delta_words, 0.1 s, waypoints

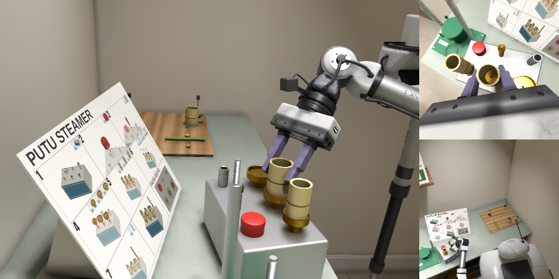R 142 297 611, -46 78 -43, -69 0 73, 42. Camera 473, 2 37 93, 100 -6 0

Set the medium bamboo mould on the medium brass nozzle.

R down 2 tipaway 0 open 11
